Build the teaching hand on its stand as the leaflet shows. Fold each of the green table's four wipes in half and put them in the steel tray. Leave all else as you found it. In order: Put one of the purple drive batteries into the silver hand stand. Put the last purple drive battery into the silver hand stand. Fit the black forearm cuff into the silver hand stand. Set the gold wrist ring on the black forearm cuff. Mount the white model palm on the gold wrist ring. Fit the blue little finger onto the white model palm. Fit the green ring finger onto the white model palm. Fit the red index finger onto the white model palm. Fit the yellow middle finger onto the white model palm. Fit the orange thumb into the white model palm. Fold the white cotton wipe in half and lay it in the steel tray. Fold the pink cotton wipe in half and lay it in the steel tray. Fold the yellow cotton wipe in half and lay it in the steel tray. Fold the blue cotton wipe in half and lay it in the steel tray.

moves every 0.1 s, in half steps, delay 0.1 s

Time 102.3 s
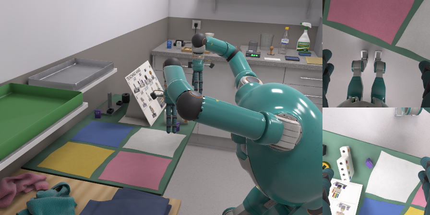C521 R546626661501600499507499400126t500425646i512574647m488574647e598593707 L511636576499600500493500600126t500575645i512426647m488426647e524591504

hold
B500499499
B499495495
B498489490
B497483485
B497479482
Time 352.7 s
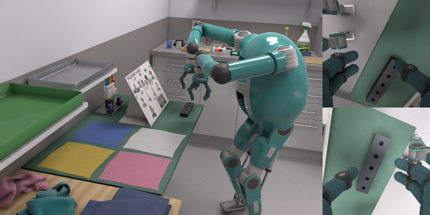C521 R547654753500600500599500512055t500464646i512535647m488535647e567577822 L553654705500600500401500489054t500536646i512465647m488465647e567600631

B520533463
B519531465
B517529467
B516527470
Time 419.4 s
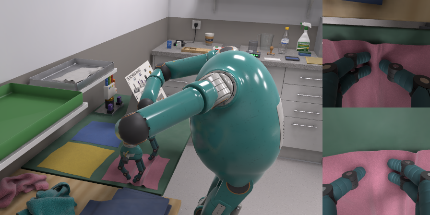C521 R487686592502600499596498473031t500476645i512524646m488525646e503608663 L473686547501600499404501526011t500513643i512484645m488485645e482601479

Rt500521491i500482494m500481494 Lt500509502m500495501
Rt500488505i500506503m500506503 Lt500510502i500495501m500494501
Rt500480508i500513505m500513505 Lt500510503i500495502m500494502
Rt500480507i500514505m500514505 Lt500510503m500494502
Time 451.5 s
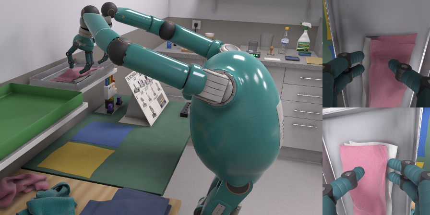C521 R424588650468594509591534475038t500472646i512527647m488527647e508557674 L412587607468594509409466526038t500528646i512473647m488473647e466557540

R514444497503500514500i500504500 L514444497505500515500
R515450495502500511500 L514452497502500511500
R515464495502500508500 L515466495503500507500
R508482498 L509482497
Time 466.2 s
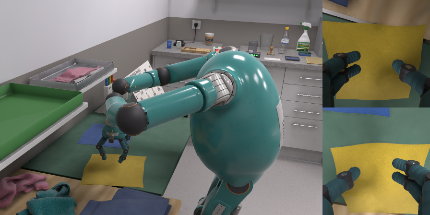C521 R457666592495600499600505497048t500467645i512532646m488532647e502612653 L454666549495600501400495503048t500533645i512469646m488469646e480594479

R494540498501500496500 L494538491498500496500
R492550497501502496500 L492548490499500494500
R493552496501502496500 L492552487499500494500
R493550496501500496500 L492548487499500494500
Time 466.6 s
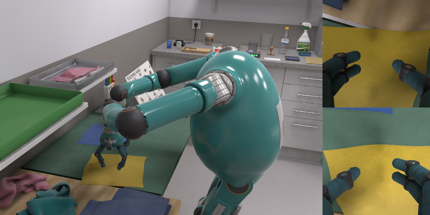C521 R455675591498600500600502497048t500467645i512532646m488532647e503615649 L453675547498600500400498503048t500533645i512469646m488469646e480599480

R493544496 L492542490501500496500
R496532499501500498500 L496532492499500497500
R498522499 L498522496
L497510498500500500500
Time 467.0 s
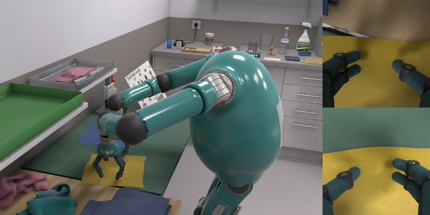C521 R454683590501600500600499497048t500467645i512532646m488532647e504617645 L451683545501600499400501503048t500533645i512469646m488469646e480602481

R500504500
R499500502498500499500
hold
hold
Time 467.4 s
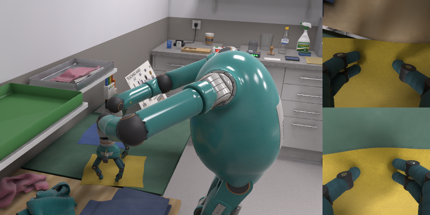C521 R454684591501600500600499497048t500467645i512532646m488532647e504617645 L451684545501600500400501503048t500533645i512469646m488469646e480603481

hold
R501504498 L500504500
R500508500 L500508500
R500508500 L503510499
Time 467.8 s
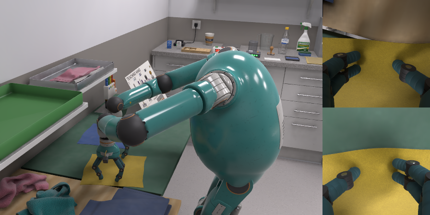C521 R454685590501600499600499497048t500467645i512532646m488532647e504618645 L451685545501600500400501503048t500533645i512469646m488469646e480603481

R500508500 L500508500
R500508500 L500508500
R500508500 L502510501
R500510500 L503510499t500501501
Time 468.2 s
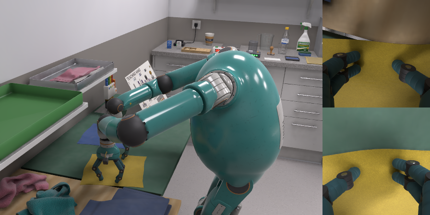C521 R454686590501600499600499497048t500467645i512532646m488532646e504618645 L451685545501600500400501503047t500533645i512468646m488469646e481603481

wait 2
R500508500i500501501 Li500499501
L500508500m500499501
R500506500 Lt500501501
hold
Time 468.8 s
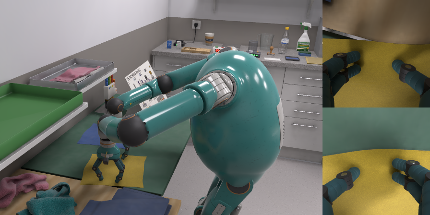C521 R454686590501600499600499497048t500466645i512532646m488532646e504618645 L451685545500600500400500503047t500532645i512468647m488468647e481603481

Rt500504500i500497500m500497500 L503508499t500497501i500504500m500504500
Rt500505500i500496500m500496500 L503506499t500495500i500505500m500505500
Li500505500m500506500
Rt500501500i500495500m500495500 Lt500499500i500505500m500506500
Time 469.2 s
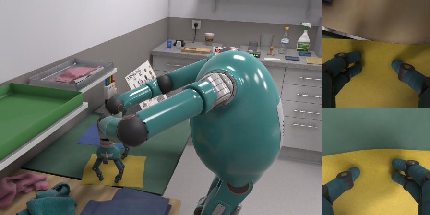C521 R454686590501600500600499497047t500467646i512531646m488530646e504618645 L451685545500600500400500503043t500532646i512471647m488472647e481603481

R500506500m500495500 L503508499i500505500m500506500
Rm500495500 Li500506500m500506500
Ri500501500m500495500 Lm500506500
Rt500501500i500501500m500495500 Li500506499m500507499
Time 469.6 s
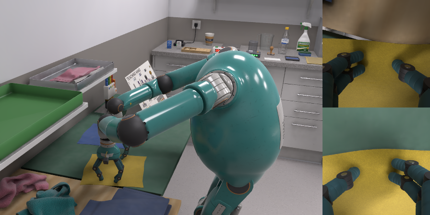C521 R454686590501600500600499497045t500466646i512531647m488526647e504618645 L451685545501600500400501503041t500533646i512474647m488476647e481603481

Lt500499499i500506499m500507499
Rm500498500 Li500506499m500502499
Rt500512498i500492499m500491498 Li500505500
R498508499t500523493i500483496m500483495 Lt500500501i500505500
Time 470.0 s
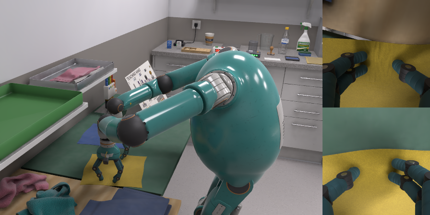C521 R454686590501600499600499497043t500468645i512530646m488525647e504618645 L451685545501600500400501503037t500533645i512479647m488479647e481603481

Rt500531488i500476493m500475491 L500508500
R497506501t500525490i500477493m500479492 Lt500495499i500504499m500504499
R497504501t500515494i500482495m500485495 L500510500t500482495i500513495m500513496
R500504500t500510497i500489497m500488497 Lt500472490i500522491m500521492
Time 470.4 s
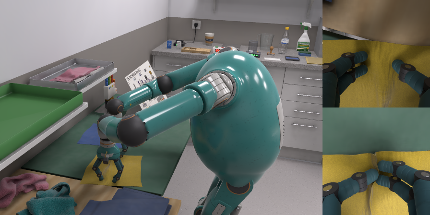C521 R454687590501600500600499497000t500495637i512508641m488506641e504619644 L451685545501600500400501503029t500529644i512482646m488483645e480604481

R500504500t500510497i500490498m500487497 Lt500472489i500522491m500520492
R499506502t500512495i500490496m500486495 Lt500481492i500516494m500516494
R500510500t500513494i500488496m500485494 L500502500t500488496i500512497m500511497
Rt500514493m500484493 L500506500m500511497
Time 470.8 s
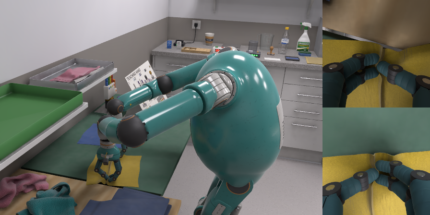C521 R454687590501600499600499497000t500495639i512507642m488505643e504619644 L451686545501600500400501503000t500510639i512497641m488498641e480604481

Ri500487495 L500510500t500486494i500513495m500512495
Rm500484493 L498510499t500485493i500514494m500513494
Rt500515493 L498512499t500484493
R497510501i500487494 Li500514494m500513494
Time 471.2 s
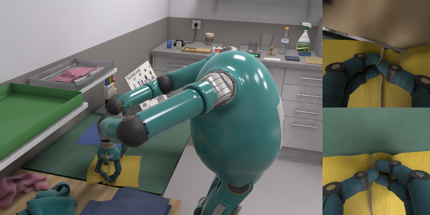C521 R454687590501600499600499497000t500495640i512506643m488504643e504618644 L451686545501600500400501503000t500510640i512498642m488499642e481604481

Rt500515492m500483492 L498510499t500484492m500514494
Rt500516492i500486494 L498508499i500515494
R500508500 Lt500483491i500515493
Ri500486493 L498508499i500515493m500515493
Rt500516491i500485493m500482491 Lt500482491
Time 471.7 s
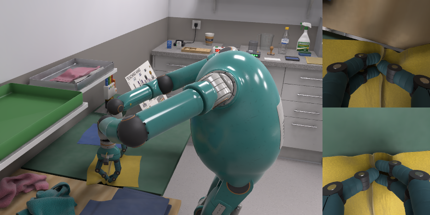C521 R454687590501600499600499497000t500495640i512506644m488504644e504618645 L452686545501600499400501503000t500510641i512498643m488499643e480604481

hold
Li500516492m500515492
L498508499
Lt500481490
R499508502
R499506502 L498506499
R499502502 L498502499
R500496500502502501500m500482491 L498496499
R500490500t500517490i500485492 L498490499
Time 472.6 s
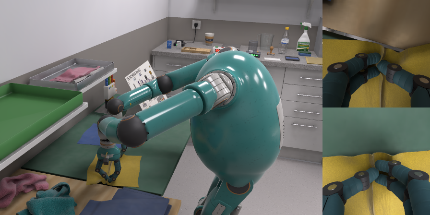C521 R454686590501600500600499496000t500495641i512506644m488504644e504618645 L451686545501600500400501503000t500510642i512499644m488499643e480604481

R501482503m500481490 L500480500m500516492
R503478502i500485492 L504476501
R503476502502500501500 L504474501501500503500i500517491
R505474503 L503472502t500480489
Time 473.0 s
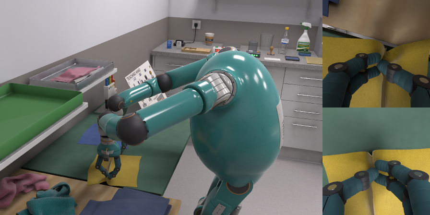C521 R455681591500600500600500496000t500495641i512506644m488503645e503616647 L452681545500600500400500503000t500511642i512499644m488500644e481601480

R508470503500502500500 L507470504500502500500m500516491
R511468505500504500500 L511468505500504500500
R514464507 L513464506
R518460509499502502500 L513462509499502502500
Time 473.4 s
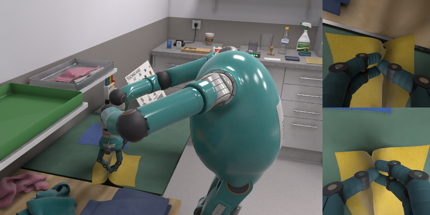C521 R457674592499600501600501495000t500495641i512506644m488503645e503614651 L454673546499600500400499505000t500511642i512499644m488500644e481597479

R519458510501504503500 L517460511499502502500
R521458511 L518458512500502500500
R521454511500502500500 L517454511502502501500
R520452513499502502500 L516452513501504503500
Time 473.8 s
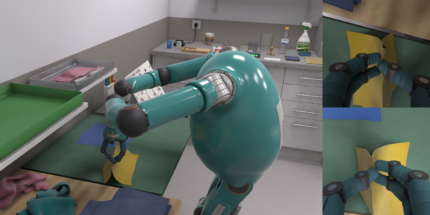C521 R461664594498600501600503493000t500495641i512506644m488503645e503611657 L457663549498600500400498507000t500511642i512499644m488500644e481593478

R520450513499504502500 L513450513
R517448514501504503500e496472524 L507448514501502503500
R516444515502504508500e495456530 L508446517502504508500
R517440518503506514500e496444536 L507440519501506513500
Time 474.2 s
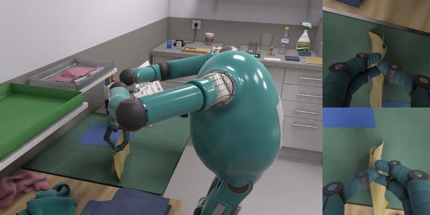C521 R465652598493600501599507490000t500495641i512506644m488503645e502604663 L460652552494600501401494509000t500511642i512499644m488500644e480589479

R517434521503506514500e497438537 L506434523502506516500
R519432522503506514500e501442532 L505432525502506516500
R518428524503506514500e504434534 L504430527503506514500
R517424525502506516500e507426533 L502424530503506514500
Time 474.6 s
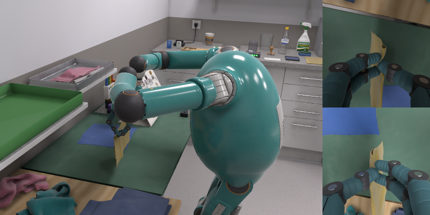C521 R469637603482598504597519485000t500495641i512506644m488503645e502590671 L461636558482598503403482514000t500510642i512499644m488500644e478583481

R515424529502506516500e511420534 L504424531502506516500
R514422530503506514500e515422532 L502422533502508516500
R511422531501506513500 L502424533502508516500
R509424530503506514500e521438526 L500426533502506516500
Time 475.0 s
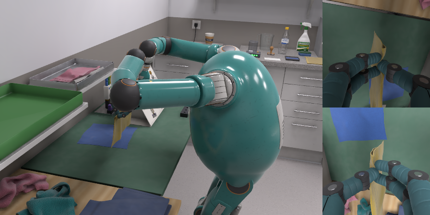C521 R471620609471595507594530482000t500495641i512506644m488503645e505575678 L461619565471595506406470519000t500510642i512499644m488500644e474576487

R506428530503506514500i500484492e527428525 L499428535503504514500
R502430530503506514500t500517490e526438522 L497430534503504514500
R498428532503504514500 L494430534503504514500
R492428533504502512500e531448523 L491430535503504514500e494450534
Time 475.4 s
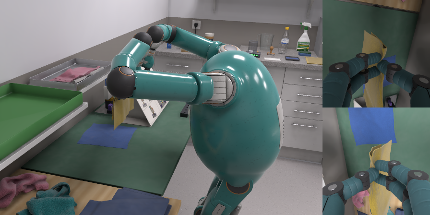C521 R472604616461591510589541479000t500495641i512506644m488503645e511562683 L460603572461592509411460521000t500510642i512499644m488500644e471569496

R489426536504502512500e536438521 L488426537503502514500e501438532
R486424539503504514500e536448521 L484424540504502512500e505438532
R484426540503504514500 L480426542504502512500e505444532
R479426539504502512500t500517490 L475426541505502515500
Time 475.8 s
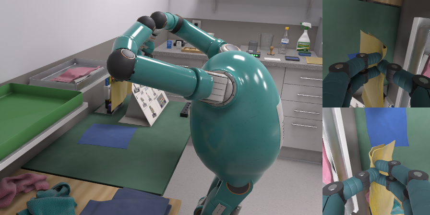C521 R469587624452587513584550478000t500496641i512506644m488503645e518550687 L457586581453587512415451521000t500510642i512499644m488500644e472556503

R478434538504502512500 L472434539503504514500e503462535
R475436538503502514500 L470438538504504512500e507460529
R474444536503502514500 L471444536504502512500e507466526
R474448536506502513500 L470448535505502515500e503476528
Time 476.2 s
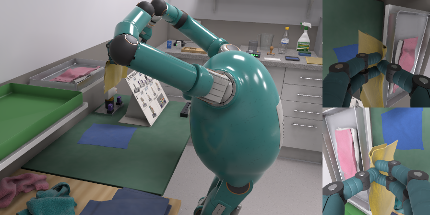C521 R463573633444582516578558478000t500496641i512506644m488503645e523546690 L451572589445582515421443522000t500510642i512499644m488500644e473548510

R471460533504502512500t500517490 L468460534503502514500e500484529
R467468531503502509500 L466468530503502509500
R462470528502502508500 L461470530503500507500
R458474527501500506500 L454474527501500506500
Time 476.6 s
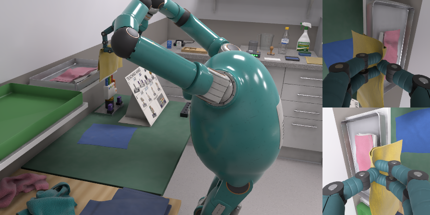C521 R456565639439577518574564478000t500496641i512506644m488503645e525545691 L443564596439577517425437521000t500510642i512499644m488500644e472545516

R451476528502500504500m500481490 L448476528501500506500
R446476524502500504500 L445478526503500507500
R439478524501500506500 L439478524503500507500
R434480524501500506500 L434480521501500506500
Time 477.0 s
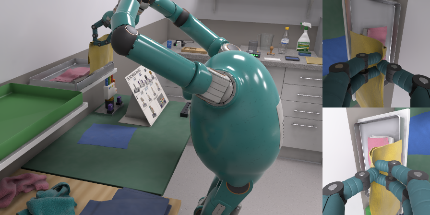C521 R444560645436575519572566479000t500496641i512506644m488503645e523545689 L431559602436575518428434520000t500510642i512499644m488500644e471545523

R429484520503500507500t500518490m500481489 L431484522501500506500
R427486519503500507500 L429488520503500507500
R431492517501500506500 L431490517
R441494514i500483491 L438494514501500506500
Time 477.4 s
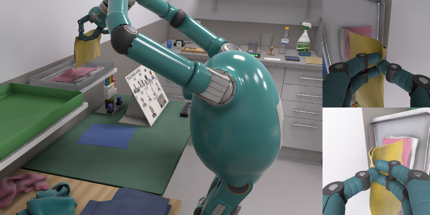C521 R428557649434572520569569480000t500496641i512506645m488503645e518546683 L416556606434573519430431520000t500510642i512499644m488500644e470546530

R455498511502500504500m500480489 L453496513
R468498508 L468500508
R483500503501500503500 L484500502
Li500517490
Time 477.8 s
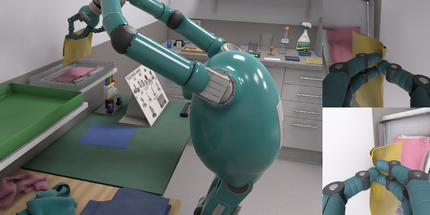C521 R421557651432571520568571480000t500496641i512506645m488503646e515546679 L408556608433571519431430520000t500510642i512499644m488500644e470547534

L500500500502500501500
hold
hold
hold
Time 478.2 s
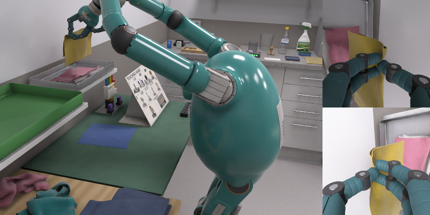C521 R421557651432571520568571480000t500496641i512506645m488503646e515547679 L408556608432571519432430519000t500510642i512499644m488500644e470547533

hold
hold
hold
hold
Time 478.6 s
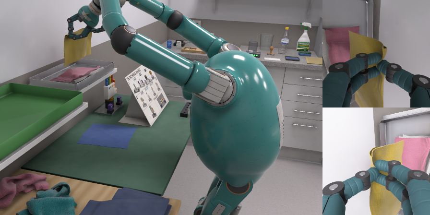C521 R421557651432571520568571480000t500496641i512506645m488503646e515547679 L408556608432571519432430519000t500510642i512499644m488500644e470547533

hold
hold
hold
hold
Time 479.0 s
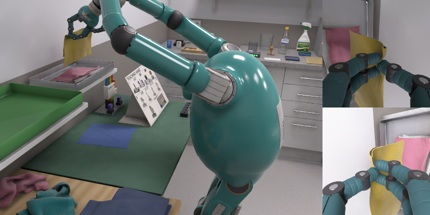C521 R421557651432571520568571480000t500496641i512506645m488503646e515547679 L408556608432571519432430519000t500510642i512499644m488500644e470547533

hold
hold
hold
R492500502 L492500502
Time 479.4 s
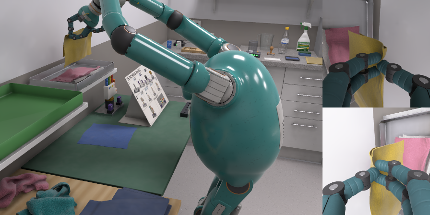C521 R421557651432571520568571480000t500496641i512506645m488503646e515547679 L408556608432571519432430519000t500510642i512499644m488500644e470547533

R481502504 L482502505
R468506508 L470506509
R461508512 L459508511
R456510512 L455510514
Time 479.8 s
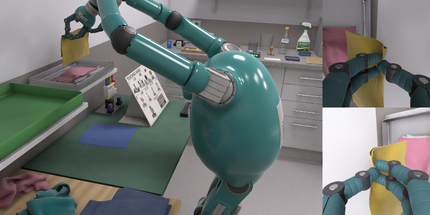C521 R414558653432571520568571480000t500496641i512506645m488503646e513548675 L402557610433571519431430519000t500510642i512499644m488500644e470548538

R455514514 L453512513
R457516510 L456514512501502503500
R463516509 L463516512
R466518509499498502500 L467520510501500503500
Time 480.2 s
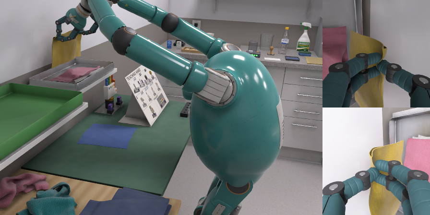C521 R405561655432571520568571480000t500496641i512506645m488503646e509550668 L393560613432571520432429520000t500510642i512499644m488500644e470550544

R469522511 L470522509
R472526510 L473526509
R474528507 L476526508501500503500
R481528504501502503500 L481528504
